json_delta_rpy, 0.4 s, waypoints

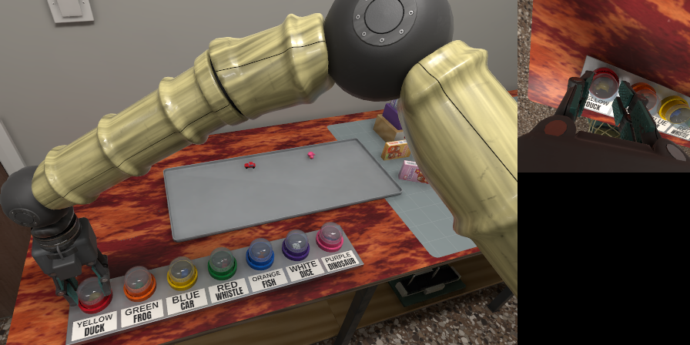R 656 306 67, 0 -1 -100, 3 -100 1, 44. Camera 238 147 647, 70 -29 -66, -35 -94 3

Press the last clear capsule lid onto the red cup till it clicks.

{"arm": {"position": {"x": -0.5, "y": 0.2, "z": 0.0}, "rotation": {"roll": 0.1, "pitch": 0.1, "yaw": 0.7}, "grip": 0.54}}
